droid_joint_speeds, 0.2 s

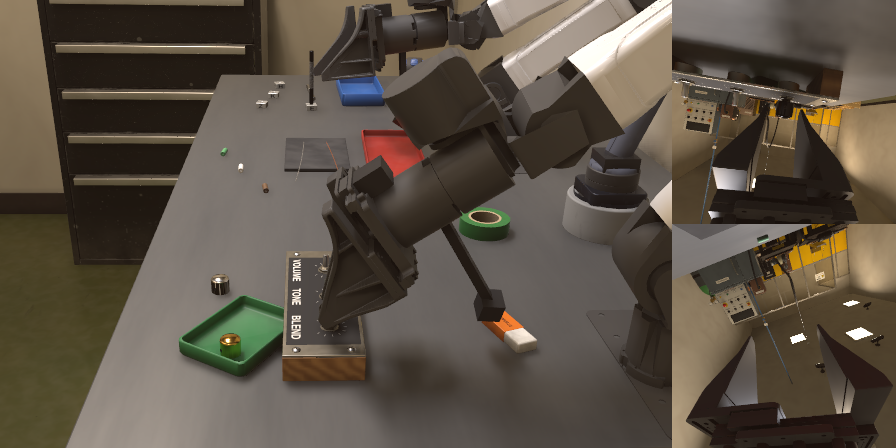R joints -16 -50 172 -25 65 4, 348 -306 126, 98 15 -11, -14 98 12, 75. L joints 6 -27 157 -4 90 0, 356 270 48, 81 -8 -59, 9 100 0, 36. Camera 385 849 393, -5 -91 -41, -100 4 2

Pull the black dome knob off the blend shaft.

[0.00, 0.00, 0.00, 0.00, 0.00, 0.00, 0.00, 0.01, 0.00, 0.01, -0.02, 0.00, 0.00, 0.52]
